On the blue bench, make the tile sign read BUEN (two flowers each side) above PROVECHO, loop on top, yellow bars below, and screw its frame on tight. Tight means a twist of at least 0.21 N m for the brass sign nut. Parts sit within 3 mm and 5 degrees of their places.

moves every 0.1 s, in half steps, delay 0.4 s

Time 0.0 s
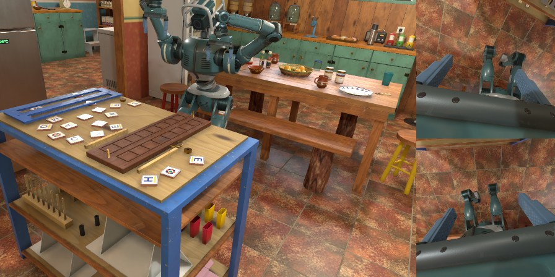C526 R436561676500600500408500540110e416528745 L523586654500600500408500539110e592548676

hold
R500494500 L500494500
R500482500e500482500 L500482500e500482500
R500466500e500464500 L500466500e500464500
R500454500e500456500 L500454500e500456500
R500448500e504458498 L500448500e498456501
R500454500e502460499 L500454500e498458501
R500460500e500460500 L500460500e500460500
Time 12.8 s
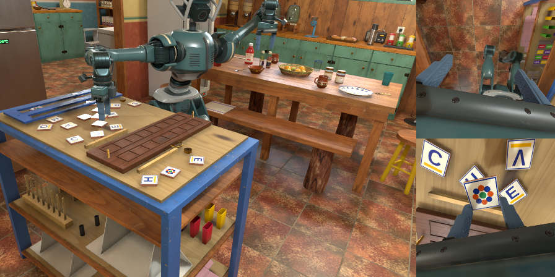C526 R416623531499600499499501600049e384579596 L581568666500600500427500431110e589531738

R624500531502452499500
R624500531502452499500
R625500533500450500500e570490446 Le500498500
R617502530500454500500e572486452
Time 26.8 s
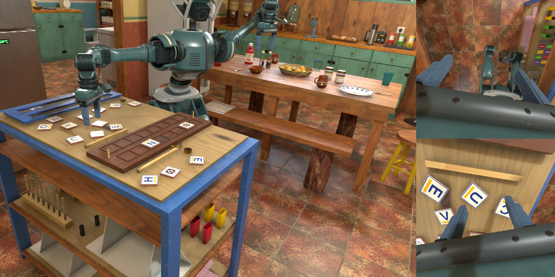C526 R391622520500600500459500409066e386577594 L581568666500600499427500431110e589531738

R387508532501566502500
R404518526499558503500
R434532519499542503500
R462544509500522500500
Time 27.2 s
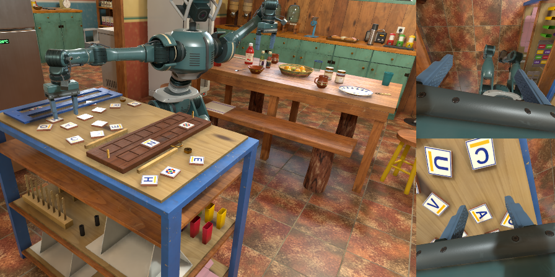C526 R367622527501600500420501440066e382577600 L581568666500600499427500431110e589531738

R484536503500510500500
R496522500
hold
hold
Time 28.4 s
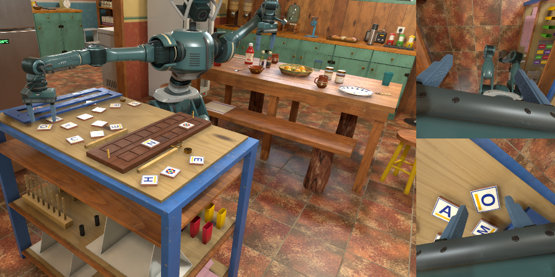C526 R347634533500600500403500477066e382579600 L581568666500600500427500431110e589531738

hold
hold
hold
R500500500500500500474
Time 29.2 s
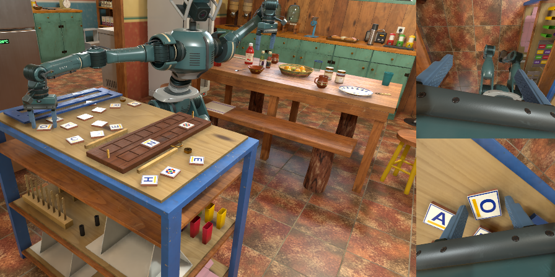C526 R347639534499600500403499477063e382580600 L581568666500600500427500431110e589530738

hold
R500498500
R500492500
R500482500
R500466500
R500450500
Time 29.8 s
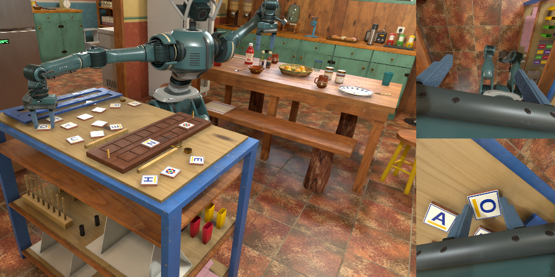C526 R347639534499600500403499477049e382580600 L581568666500600500427500431110e589530738

R500444500
R503446501
R503460501502500499500
R500478500
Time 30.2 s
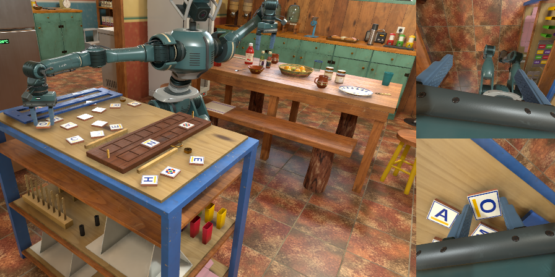C526 R347632534499600500403499477049e382579600 L581568666500600500427500431110e589530738

R499490498
hold
R500500500
hold
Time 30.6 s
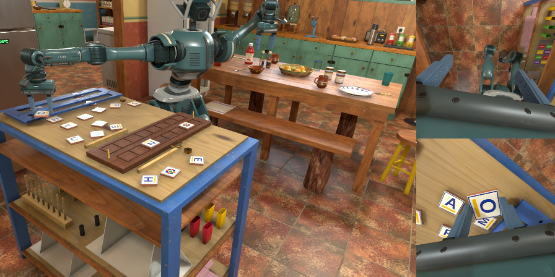C526 R347623534500600501403500477049e383577599 L581568666500600500427500431110e589530738

B501500500
B509503499
B524507498
B538510498
B543511498
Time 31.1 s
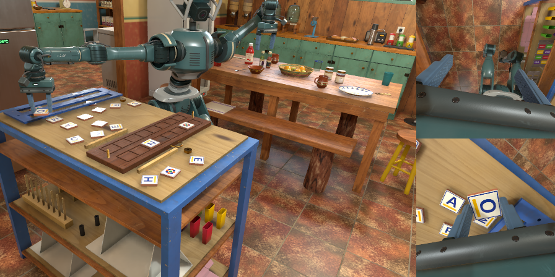C526 R347622533500600501403500477049e383576598 L581568666500600500427500431110e589530738

R502500499 B538510498
B525507498
B509503499
hold
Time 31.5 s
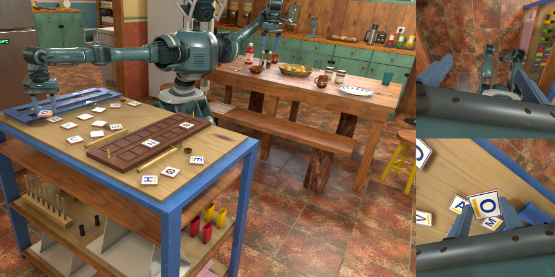C526 R359622526500600501402500478049e395576591 L594568657500600500427500432110e602530730

hold
hold
hold
hold
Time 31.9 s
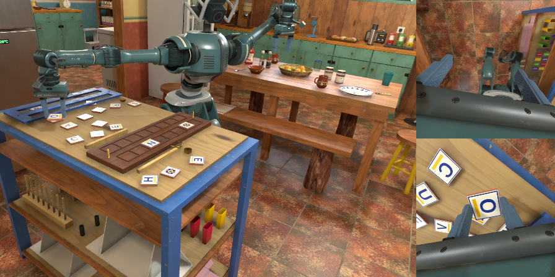C526 R364622523499600501402500478049e400576588 L600568653500600500427500432110e608530726

hold
R504500498500496500500
R511500495500488500500
R524498486500474500500
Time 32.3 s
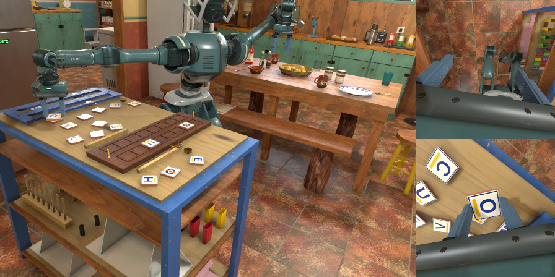C526 R364622524500600501402500478049e400576588 L599568654500600500427500432110e608530726

R541498478500456500500
R559500470500438500500
R567500463500428500500
R572498461499424498500
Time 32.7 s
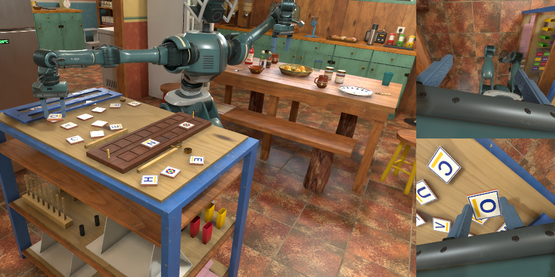C526 R365623523500600501404500472049e400576588 L599568654500600500427500432110e608530726

R572498461499422498500
R572500461499422498500
R574500460498422501500
R572500461498422501500
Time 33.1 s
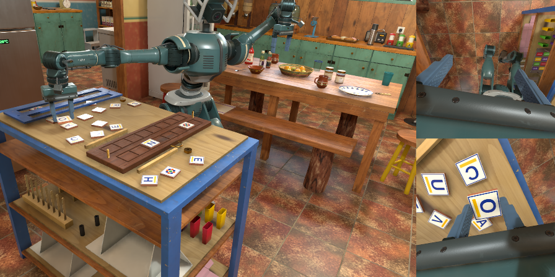C526 R380622514500600501434500425049e402576585 L599568654500600500427500432110e608530726

R572498461500422500500
R572500461500422500500
R572500461500422500500
R570500462500422500500
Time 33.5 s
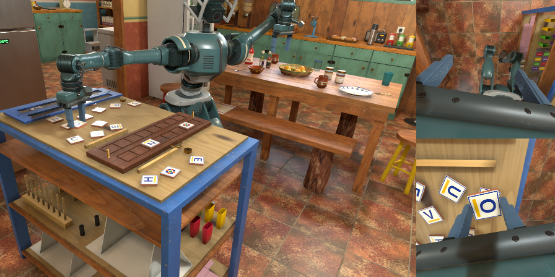C526 R394622506499600500481500402049e407576579 L599568654500600500427500432110e608530726

R570500462498424501500
R565502464498428501500e544496468 Le500500500
R556508469500438500500
R539522479499458498500
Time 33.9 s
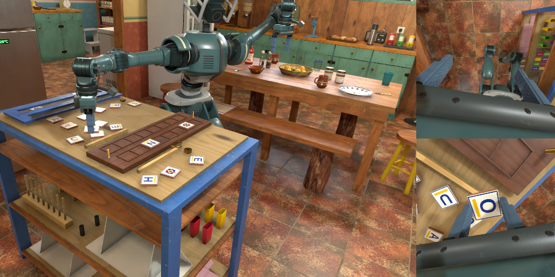C526 R410622498500600501540501408049e416578570 L599568654500600500427500432110e608530726

R523538489500476500500
R509532496500488500500
R501520497
R500508500
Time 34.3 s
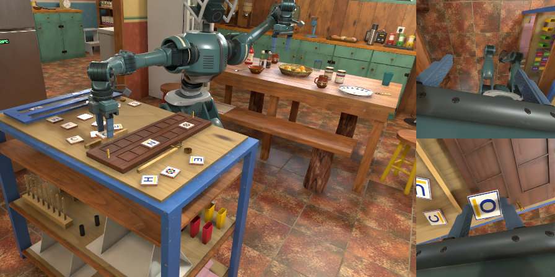C526 R424624490500600501579501439049e425578564 L599568654500600500427500432110e608530726

R500502500
hold
hold
R498504501
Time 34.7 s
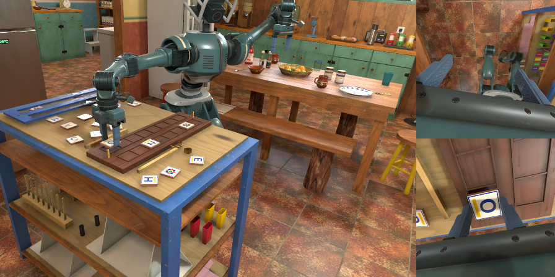C526 R425630489500600501584501446049e426579564 L599568654500600500427500432110e608530726

R499510503
R499512503
R498510501
R500510500
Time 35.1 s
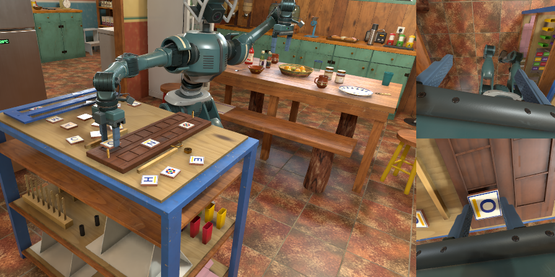C526 R425630489500600500584501445049e426579564 L599568654500600500427500432110e608530726

R500508500
R500506500
R500508500
hold
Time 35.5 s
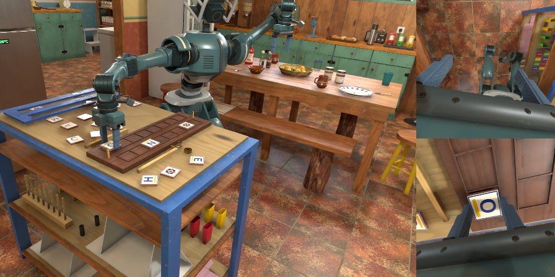C526 R425633489499600500584501445049e425580564 L599568654500600500427500432110e608530726

hold
R500502500
R500498500
R502496499
hold
R502496499
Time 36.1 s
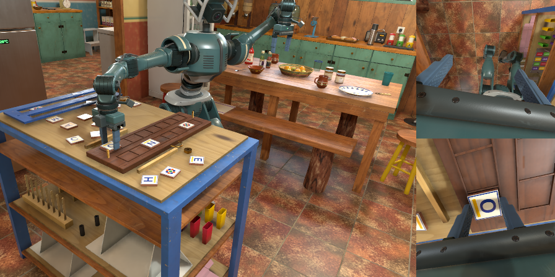C526 R425633490499600501584501446049e425580564 L599568654500600500427500432110e608530726

R500498500
hold
hold
hold
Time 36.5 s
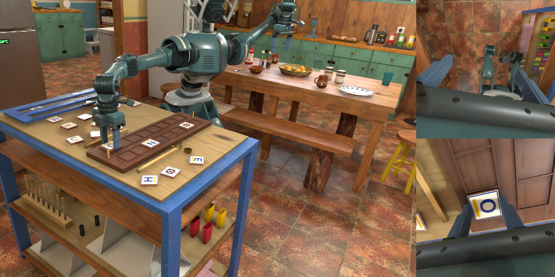C526 R425632489499600500584501445049e425580564 L599568654500600500427500432110e608530726

hold
R502502499502500499500
R502504499
R500504500
R498506501
hold
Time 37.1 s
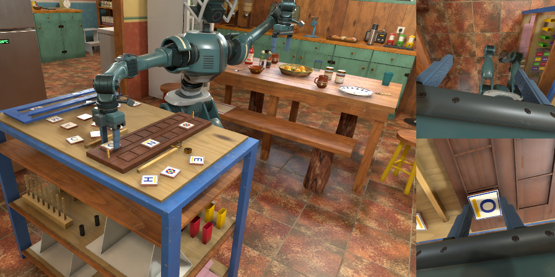C526 R425632489500600501584501445049e426580564 L599568654500600500427500432110e608530726

R500504500
hold
hold
R500500500500502500511
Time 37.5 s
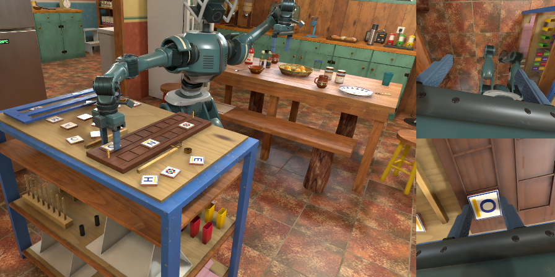C526 R425634489500600501584501445049e426580564 L599568654500600500427500432110e608530726

hold
hold
hold
hold
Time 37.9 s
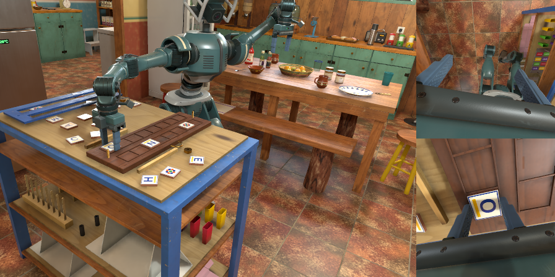C526 R425634489500600501583501445055e426580564 L599568654500600500427500432110e608530726

R500490500
R498478501
R489458505
R474446515500504500506
R445456529500508500500
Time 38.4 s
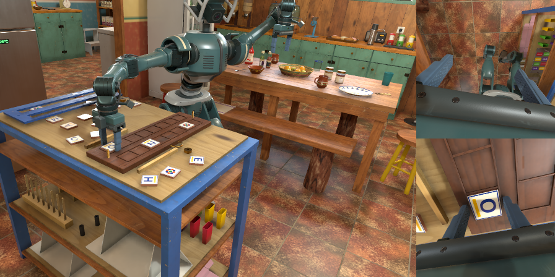C526 R425634489500600501583501445060e426580564 L599568654500600500427500432110e608530726

R417476540500512500500
R395490550500516500500
R387500556500518500500
R393510554498516501500
